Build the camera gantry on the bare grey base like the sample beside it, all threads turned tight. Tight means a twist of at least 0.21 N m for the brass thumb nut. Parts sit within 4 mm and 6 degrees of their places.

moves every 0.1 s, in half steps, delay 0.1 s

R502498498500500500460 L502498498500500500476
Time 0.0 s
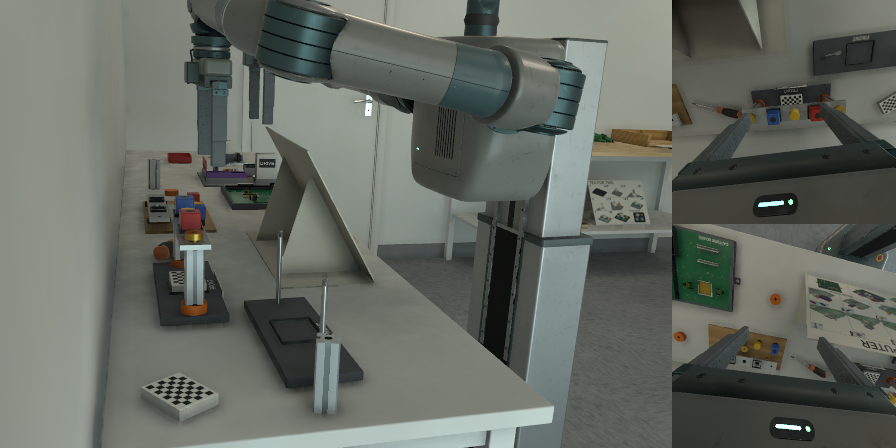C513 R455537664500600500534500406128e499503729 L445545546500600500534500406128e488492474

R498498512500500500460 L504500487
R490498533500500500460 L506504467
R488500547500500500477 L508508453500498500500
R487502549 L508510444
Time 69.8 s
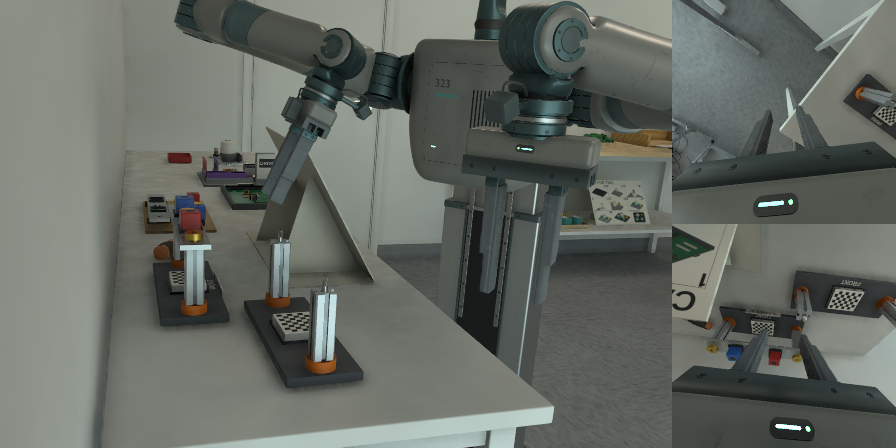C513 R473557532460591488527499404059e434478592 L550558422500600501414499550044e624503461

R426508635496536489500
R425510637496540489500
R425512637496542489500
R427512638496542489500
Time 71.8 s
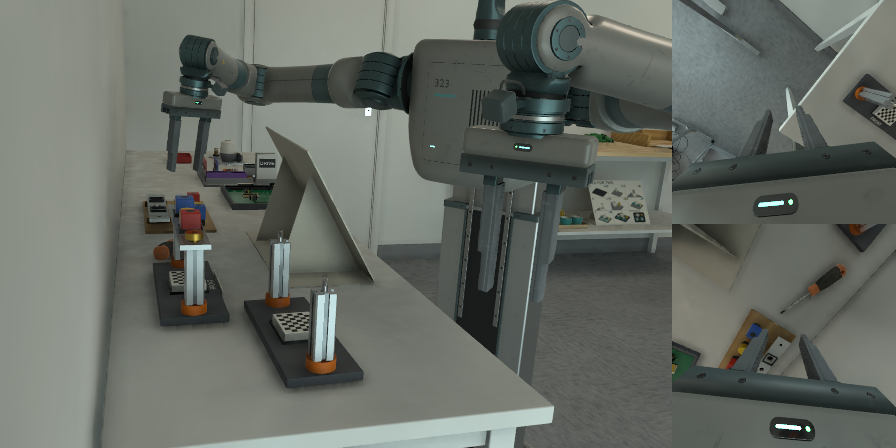C513 R413566636488599503426493434059e450518712 L549558422500600501414500550044e624503461

R428510632495542491500e545488542
R429512630495540491500e537490533
R429516630495538491500e530496526
R430532624497534493500e520502516
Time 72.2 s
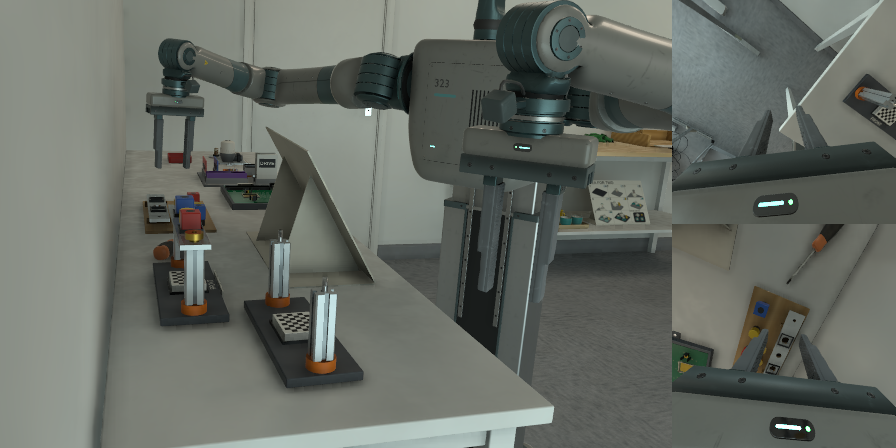C513 R401568656495600502412497452059e458518720 L549558422500600501414500550044e624504461

R435556615497530493500e514504511
R445582592499524496500e509508506
R462604566e506508503
R477604541500510500500e502508500
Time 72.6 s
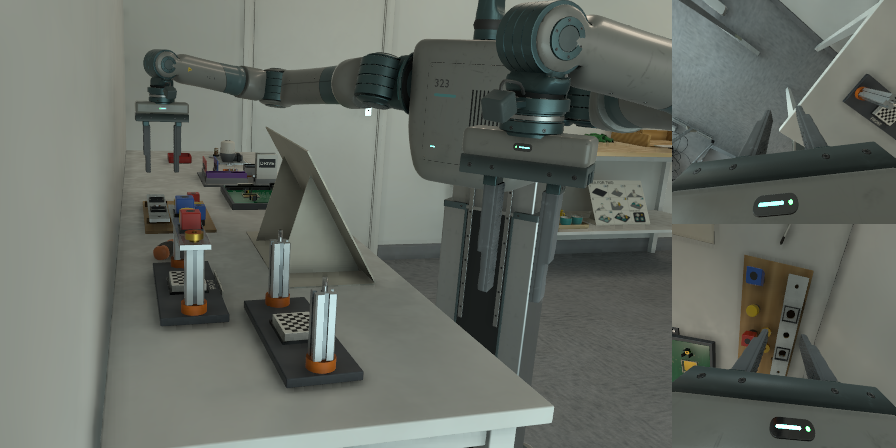C513 R391576675500600499405500468059e461519722 L549558422500600501414500550044e624504461

R488588520e498506498
R496558510
R500532502
R502512500
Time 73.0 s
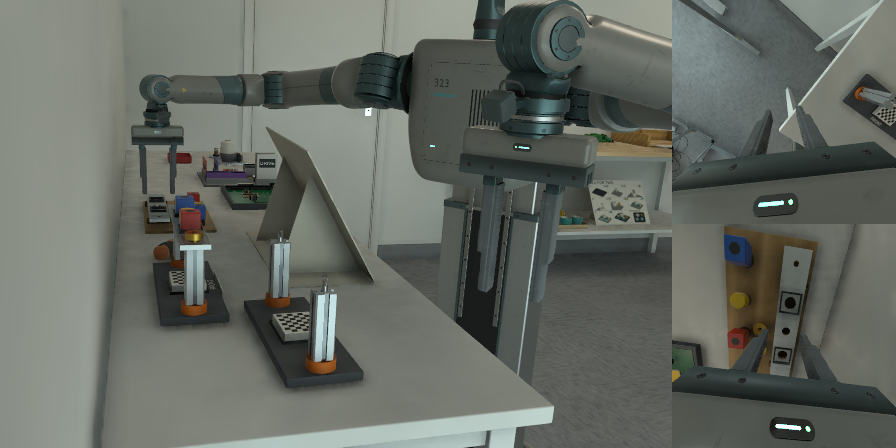C513 R388590680501600499404501472059e461520722 L549558422500600501414500550044e624503461

hold
hold
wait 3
R504496499
R505496497
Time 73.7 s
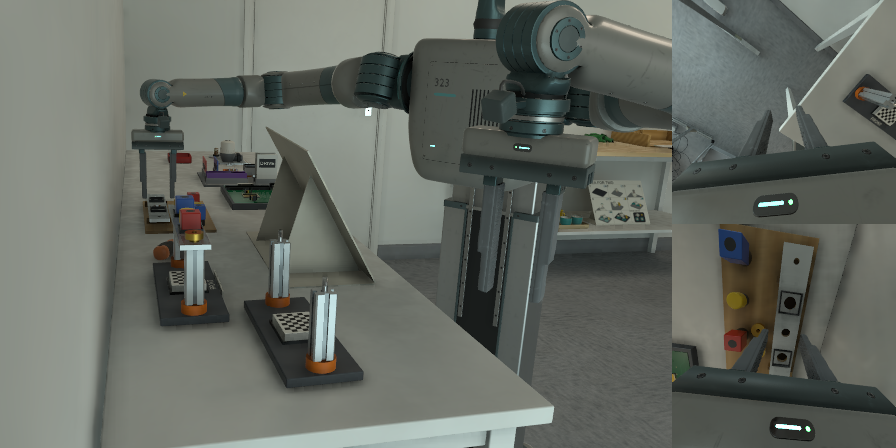C513 R388592680501600499404500472059e462520722 L549558422500600501414500550044e624503461

hold
hold
hold
hold
R500516498
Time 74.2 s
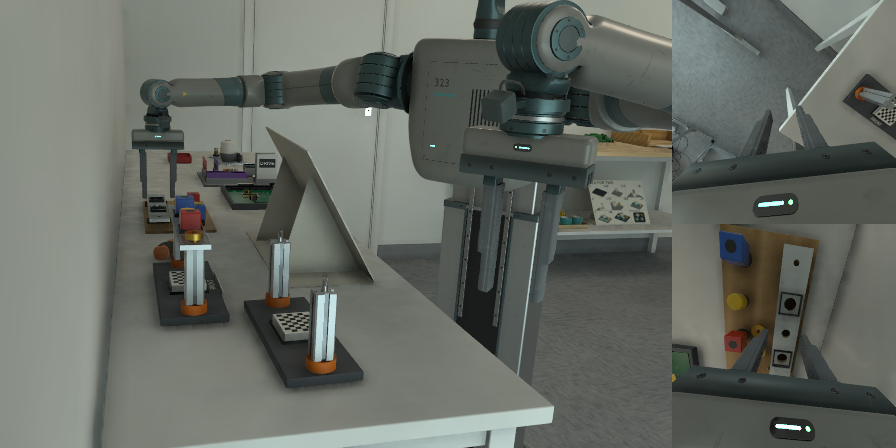C513 R388592679501600499404500472059e462520722 L549558422500600501414500550044e624503461

R496534497502498502500
R496544497
R498540500
R502526500
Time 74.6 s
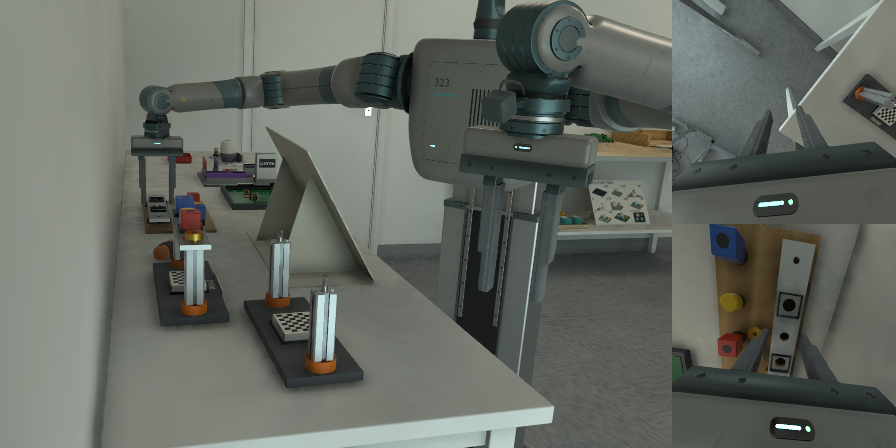C513 R387597679500600500404500472059e461520722 L549558422500600501414500550044e624503461

R502512500
hold
R502498500500500500460
R502498500500500500460
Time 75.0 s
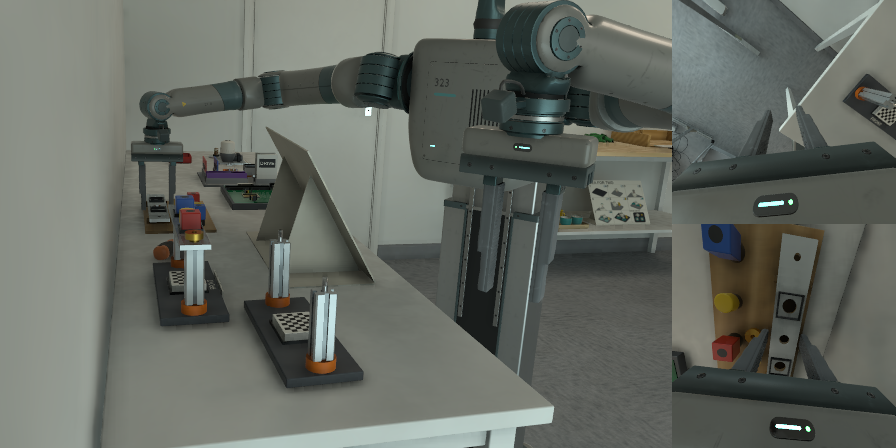C513 R387600679500600500404500471056e460520721 L549558422500600501414500550044e624503461

R502498500500500500460
R502498500500500500490
R502494500500500500490e498506498
R502482500500500500490e498508498
R502462500
R502424498
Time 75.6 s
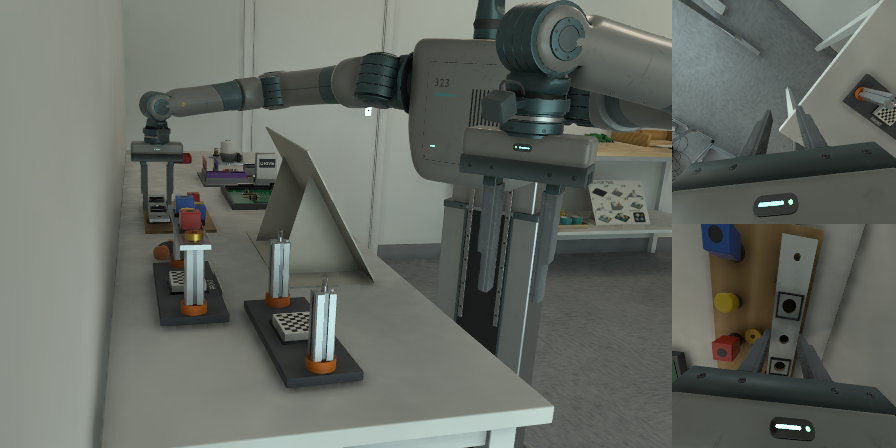C513 R387600679500600500404500471048e460521721 L549558422500600501414500550044e624503461

R504390499
R507362497e496486499
R510350492e491488494
R517352474e482476489
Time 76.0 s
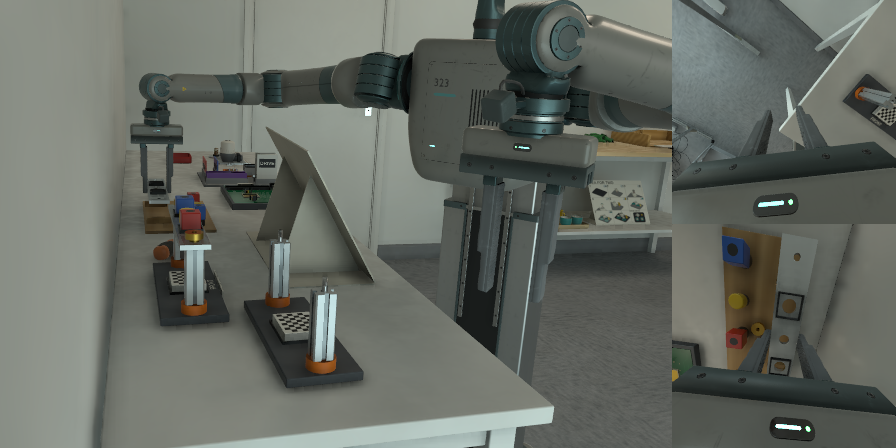C513 R387586679500600500404500471048e461519722 L549558422500600501414500550044e624503461

R529362452e480456488
R544386422e478438488
R558412398e474442483
R570444380e470462476
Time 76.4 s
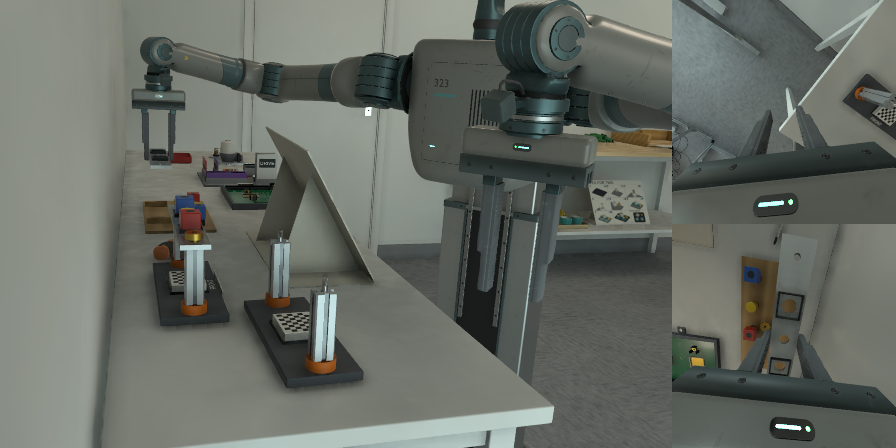C513 R390564673499600500404499472048e459514721 L549558422500600501414500550044e624504461

R576468369
R576484365
R577490363
R579492363
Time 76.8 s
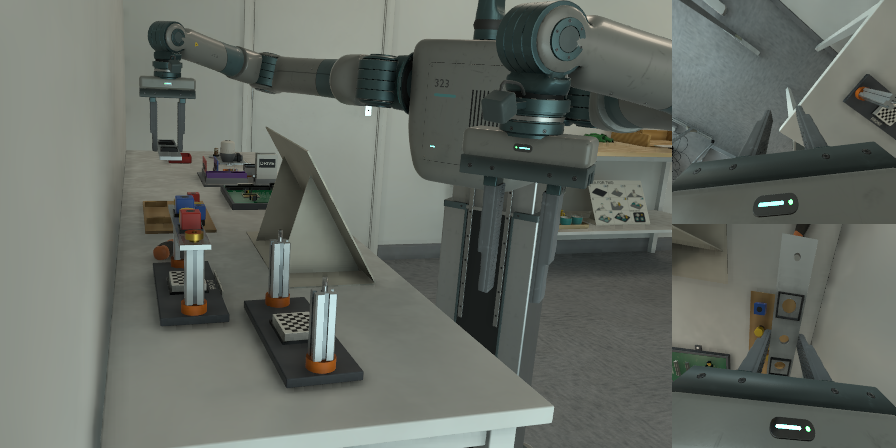C513 R401558653499600501404500472048e454509717 L549558422500600501414500550044e624504461

R579494363
R581494364498498500500
R579494363
R579494361
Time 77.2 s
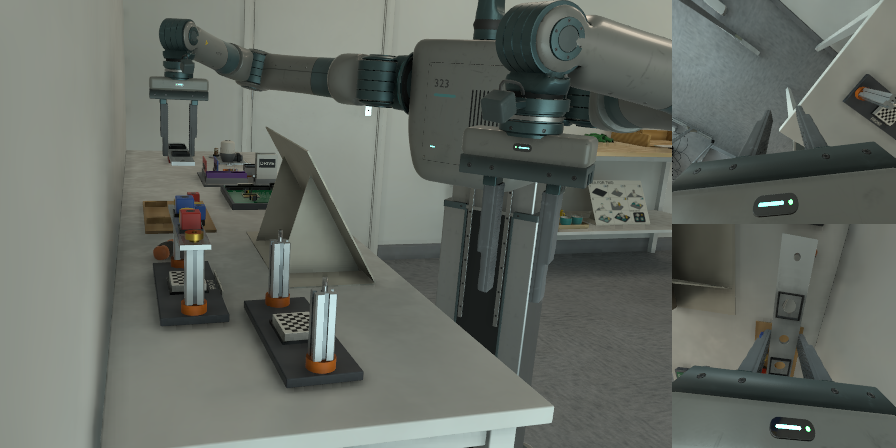C513 R412557632499600501404499471048e446507708 L549558422500600501414500550044e624504461

R579494361
R579494363
R579492363
R579492363e434482365 Le494502501
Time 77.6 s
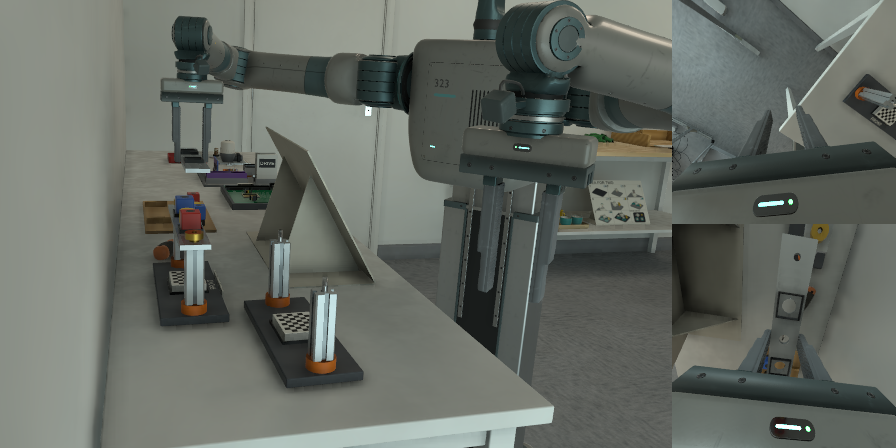C513 R424557610499600501404499471048e434506693 L549558422500600501414500550044e624504461

R579492363e440478354
R578492365500498500500e446472353 Le498498502
R578492365
R576492365
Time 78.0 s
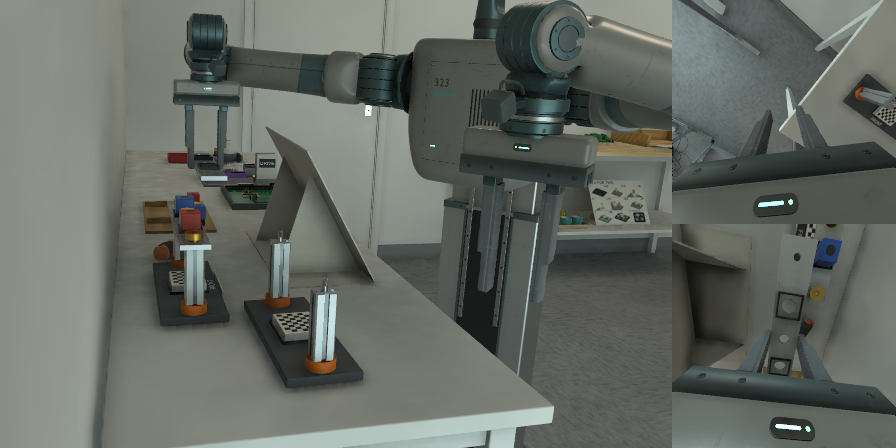C513 R436556588499600501404500471048e425504671 L549558422500600501414500550044e624504461

R576492365
R576492365498498500500
R578492365
R578492365e504484334
